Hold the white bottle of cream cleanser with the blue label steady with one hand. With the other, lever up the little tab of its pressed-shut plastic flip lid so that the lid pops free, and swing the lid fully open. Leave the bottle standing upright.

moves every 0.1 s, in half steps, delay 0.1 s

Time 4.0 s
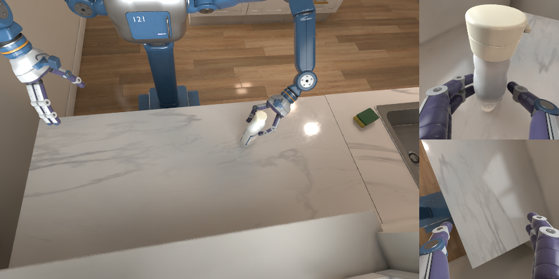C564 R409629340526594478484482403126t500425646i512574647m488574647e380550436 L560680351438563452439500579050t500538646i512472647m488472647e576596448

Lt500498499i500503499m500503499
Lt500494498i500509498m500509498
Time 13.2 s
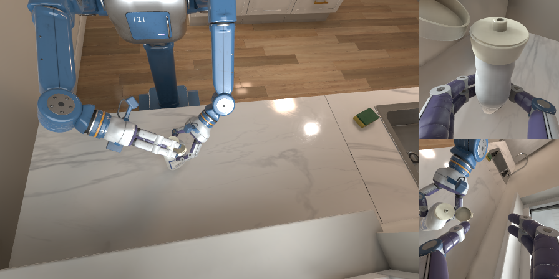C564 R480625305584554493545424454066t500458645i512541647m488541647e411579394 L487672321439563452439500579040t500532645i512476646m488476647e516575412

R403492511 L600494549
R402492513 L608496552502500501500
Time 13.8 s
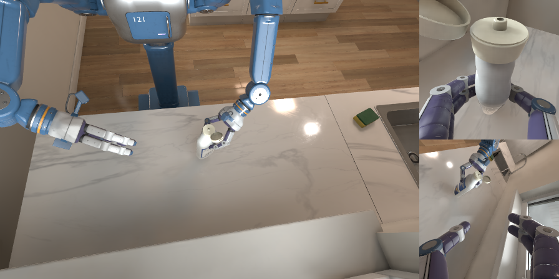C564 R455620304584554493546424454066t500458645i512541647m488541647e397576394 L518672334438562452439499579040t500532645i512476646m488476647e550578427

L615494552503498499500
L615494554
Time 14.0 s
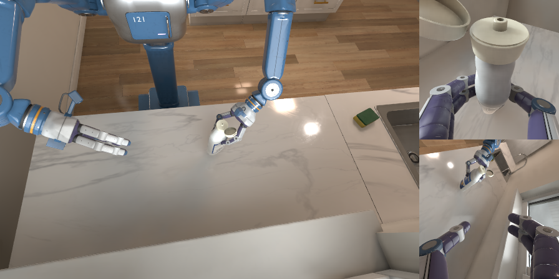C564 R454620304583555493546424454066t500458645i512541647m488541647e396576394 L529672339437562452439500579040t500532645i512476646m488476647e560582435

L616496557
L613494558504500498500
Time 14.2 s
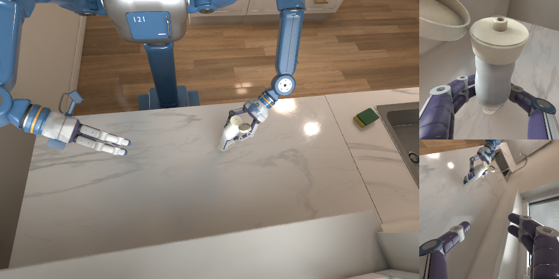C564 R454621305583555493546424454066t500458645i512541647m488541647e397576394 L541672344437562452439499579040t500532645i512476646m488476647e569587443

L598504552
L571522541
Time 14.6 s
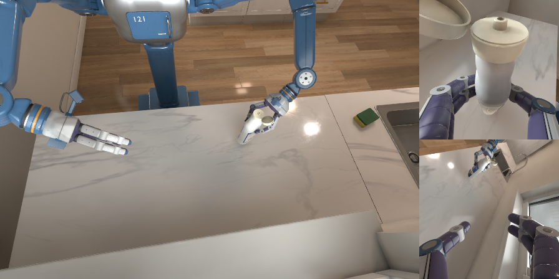C564 R454620305583555493546424454066t500458645i512541647m488541647e397576394 L559676351437562453439499579040t500533645i512476646m488476647e576595449

L506520516
hold
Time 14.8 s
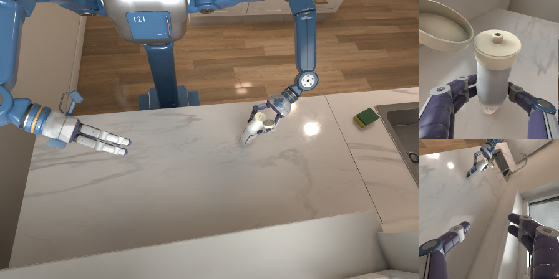C564 R454621305584554493545424453066t500458645i512541647m488541647e396575394 L560679352437562453439498579040t500533645i512476646m488476646e576596448

L502502511
Lt500482496i500514496m500514495
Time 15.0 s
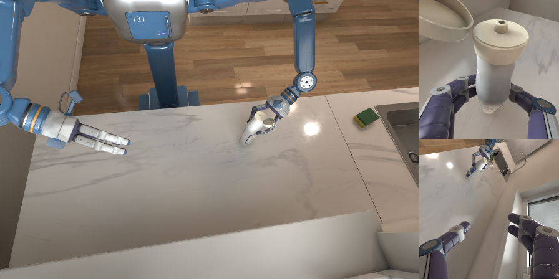C564 R454621305584554493545424453066t500458645i512541647m488541647e396576394 L560680352438562453439498579040t500533645i512476646m488476646e576596448

L502498511
hold
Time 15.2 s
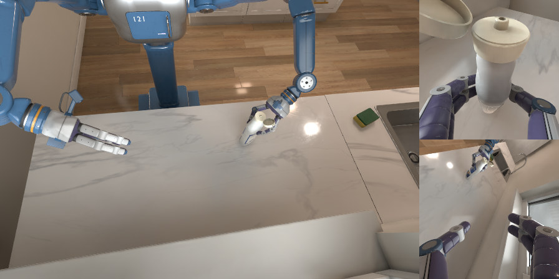C564 R454621305584554493545424453066t500458645i512541647m488541647e396576394 L560680352438562453439498579040t500533645i512476646m488477646e576596447

hold
R500504507 L500496510
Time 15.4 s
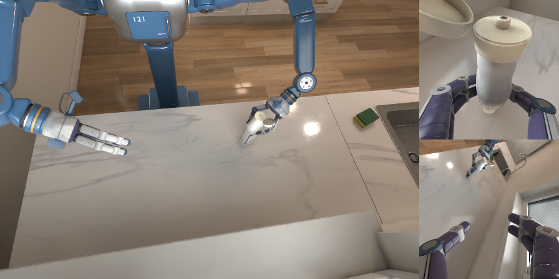C564 R454621305584554493545424453066t500458645i512541647m488541647e396576394 L560680352438563453439498579040t500533645i512477646m488477646e576596448

hold
L503498509
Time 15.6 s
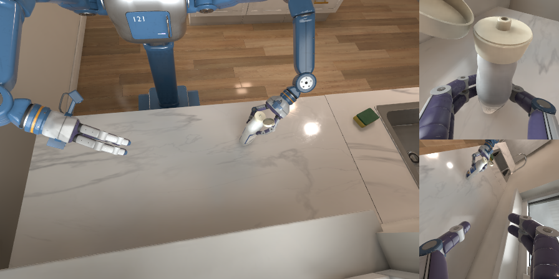C564 R454621304584554493545424453066t500458645i512541647m488541647e397576394 L559680351438563453439498579040t500533645i512477646m488477646e576596447

hold
hold
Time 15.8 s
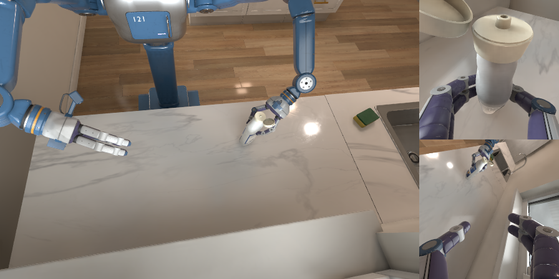C564 R454621304584554493545424453066t500458645i512541647m488541647e397576394 L560680351438563453439498579040t500533645i512477646m488477646e576596447

R499502512t500493500i500507500m500507500 L501492513t500486497i500510497m500510497
Rt500482500i500519500m500519500 L503490514t500496499i500503499m500503499
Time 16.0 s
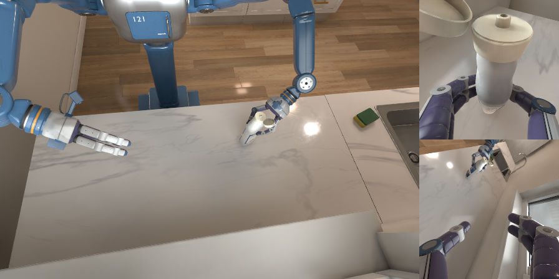C564 R454621304584554493545424453069t500456645i512542647m488542647e397576394 L559680351438563453439498579040t500533645i512477646m488477646e576596447

Rt500471500i500529500m500529500 L509486516t500501500i500499500m500499500
Rt500477501i500526500m500526500 L516480523t500503500i500497500m500497500
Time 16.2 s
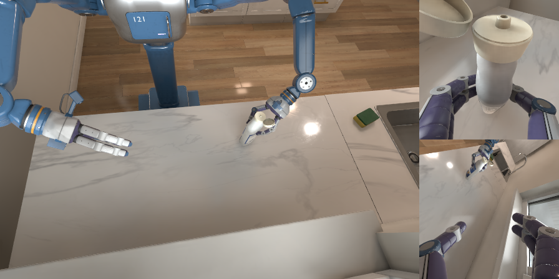C564 R454621304584554493545424453101t500441646i512559648m488559648e397576394 L560680351438563453439498579042t500535645i512476646m488476646e576596448

Ri500515499m500515499 L528468536t500505500i500494500m500494500
Rt500495500 L541460547t500518499i500478500m500478500
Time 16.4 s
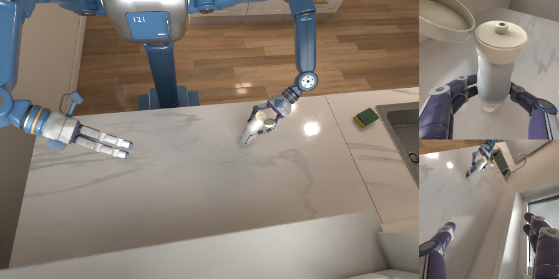C564 R454621304584554493545424453126t500428646i512573647m488573647e397576394 L562677353438563453439498579047t500537646i512473646m488473646e578597452

Rt500495499 L554450556502500501500t500529499i500468501m500468501
Rt500497499 L559446562t500534499i500463500m500463500
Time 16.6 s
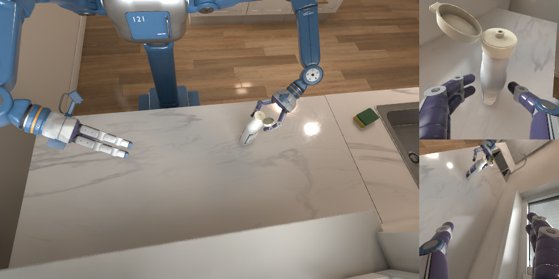C564 R454621305584554493545424453126t500426646i512574647m488574647e397576394 L567673357438562453439498579079t500552646i512456647m488456647e580600458

L556448560t500520501i500473500m500473500
L547452556503502499500
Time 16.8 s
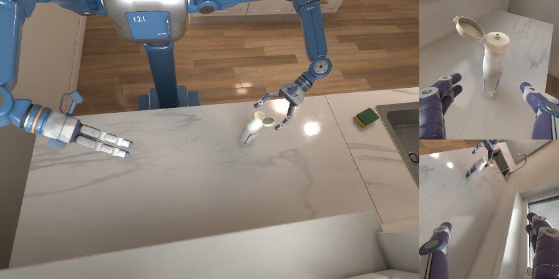C564 R454621305584554493545424453126t500425645i512574647m488574647e397576394 L573668361437562453439498579121t500572645i512434647m488435647e583603465

L531464547503502499500t500504500i500492499m500492499
L517476538t500504499
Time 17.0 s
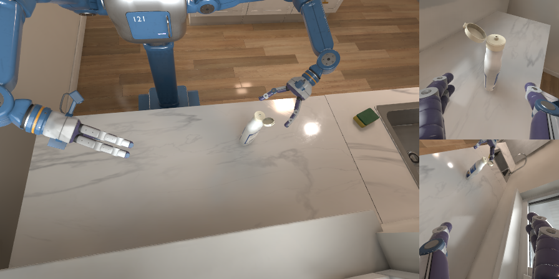C564 R454621305584554493545424453126t500425645i512574647m488574647e397576394 L577665364437562453439498579126t500574646i512428647m488429647e583605468

L507486532t500502500m500497500
Li500499500
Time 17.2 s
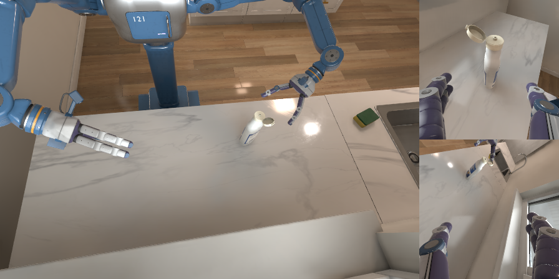C564 R454621305584554493545424453126t500425645i512574647m488574647e397576394 L578664365437563454439498579126t500576645i512427647m488426647e584606469

Lt500499500
hold
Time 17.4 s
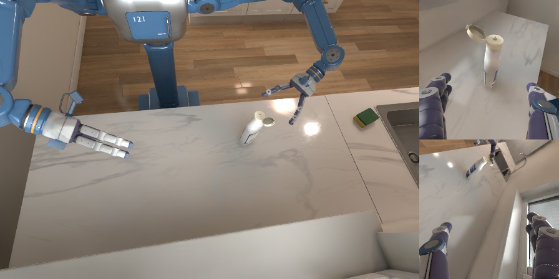C564 R454621304584554493545424453126t500425645i512574647m488574647e397576394 L579664365437563454439498580126t500576646i512426646m488425647e584606469

hold
hold
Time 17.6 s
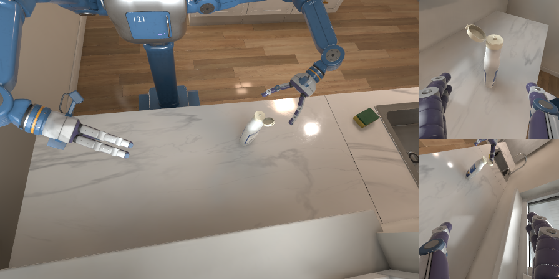C564 R454621304584554493545424453126t500425645i512574647m488574647e397576394 L578664365437563454440498580126t500575646i512426647m488426647e584606469

hold
L496494524
hold
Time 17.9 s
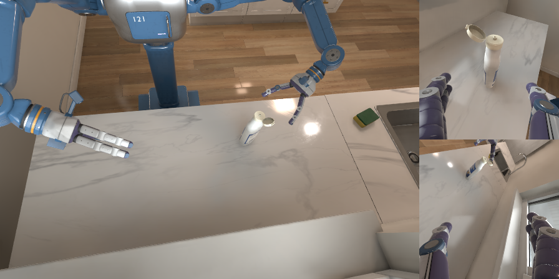C564 R454621304584554493545424453126t500425645i512574647m488574647e397576394 L578664365437563454440498580126t500575645i512426647m488426647e584607470

hold
hold
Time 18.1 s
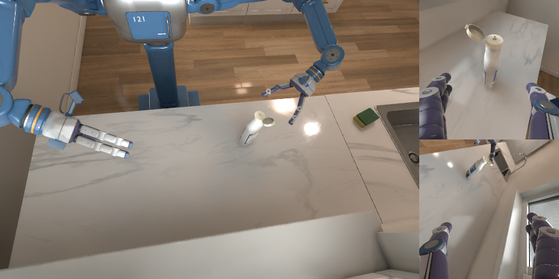C564 R454621304584554493545424453126t500425645i512574647m488574647e397576394 L578664366437563454440498580126t500575645i512426647m488426647e584607470

hold
hold
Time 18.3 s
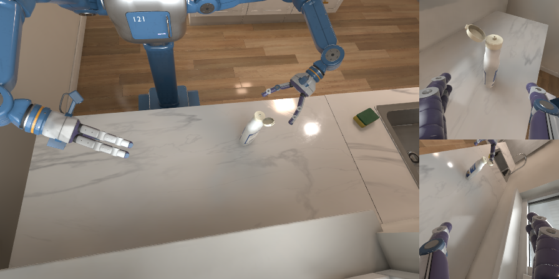C564 R454621304584554493545424453126t500425645i512574647m488574647e397576394 L578664366437563454440498580126t500575645i512426647m488426647e584607470

hold
hold
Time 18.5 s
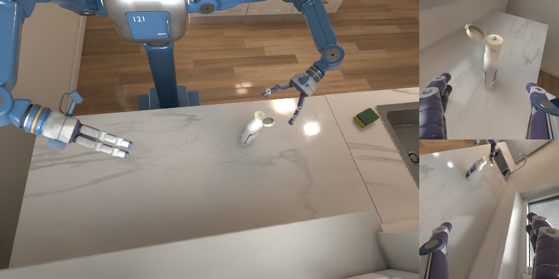C564 R454621304584554493545424453126t500425645i512574647m488574647e397576394 L578664366437563454440498580126t500575645i512426647m488426647e584607470

hold
hold
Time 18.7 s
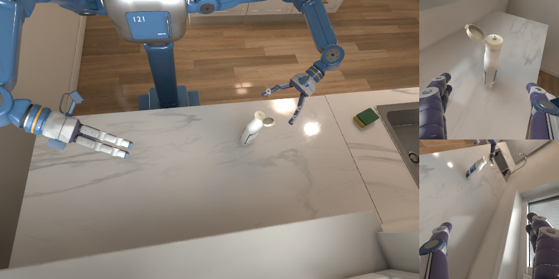C564 R454621304584554493545424453126t500425645i512574647m488574647e397576394 L578664366437563454440498580126t500575645i512426647m488426647e584607470

done
